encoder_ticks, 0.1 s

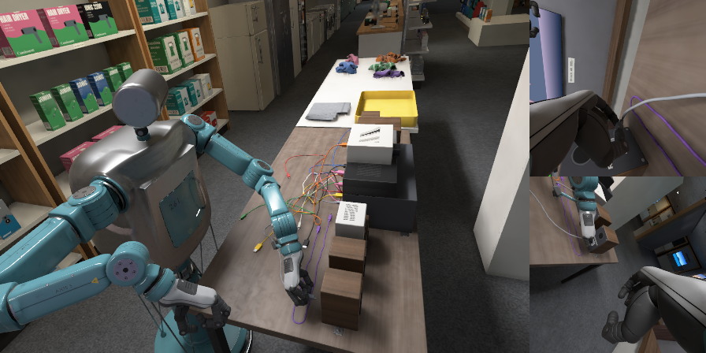R joints 101 92 -89 131 70 -61 12, 428 -376 230, 12 -25 -96, 89 46 -1, 17, tips 17 24 107, 17 69 108, 7 44 74. L joints 63 2 -72 65 48 -38 -45, 583 -113 47, 59 -3 -81, 5 100 -1, 1, tips 17 -35 106, 19 -57 108, 7 -45 62. Torso joints 302. Base. Camera 741 -670 830, -34 78 -52, 94 33 -12
3200,3092,1036,3540,2844,1354,2184,17,17,24,107,17,69,108,7,44,74,2765,2069,1224,2790,2595,1611,1540,1,17,-35,106,19,-57,108,7,-45,62,302,0,0,2048

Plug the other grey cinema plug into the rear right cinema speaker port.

3200,3092,1036,3540,2844,1354,2184,17,17,24,107,17,70,107,7,44,74,2770,2054,1223,2743,2632,1631,1501,0,19,-46,99,21,-45,100,7,-45,62,302,0,0,2048
